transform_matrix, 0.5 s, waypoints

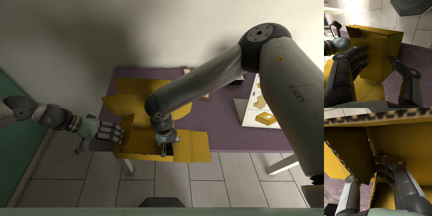R 422 -29 18, 10 -15 -98, 5 99 -14, 0, tips 0 -7 141, 23 -2 142, 0 5 144, -23 2 144. L 400 196 107, 2 -70 -71, 11 71 -70, 48, tips 0 34 145, 23 -32 147, 0 -32 146, -23 -33 147. Base. Head 0 52. Camera 128 4 660, 61 0 -79, 0 -100 0
right matrix: -0.994 0.050 0.101 0.422 0.035 0.989 -0.146 -0.029 -0.108 -0.141 -0.984 0.018; gripper: 0.000; thumb: 0.000 -0.007 0.141; index: 0.023 -0.002 0.142; middle: 0.000 0.005 0.144; ring: -0.023 0.002 0.144
left matrix: -0.994 0.106 0.021 0.400 0.061 0.710 -0.702 0.196 -0.089 -0.696 -0.712 0.107; gripper: 0.048; thumb: 0.000 0.034 0.145; index: 0.023 -0.032 0.147; middle: 0.000 -0.032 0.146; ring: -0.023 -0.033 0.147
base: 0.000 0.000 0.000
head: 0.000 0.909

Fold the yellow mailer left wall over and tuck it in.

right matrix: -0.993 0.053 0.101 0.421 0.038 0.989 -0.146 -0.031 -0.108 -0.142 -0.984 0.011; thumb: 0.000 0.009 0.132; index: 0.023 -0.007 0.140; middle: 0.000 -0.005 0.140; ring: -0.023 -0.005 0.141
left matrix: -0.994 0.096 0.051 0.399 0.061 0.882 -0.467 0.186 -0.090 -0.461 -0.883 0.093; index: 0.023 -0.035 0.147
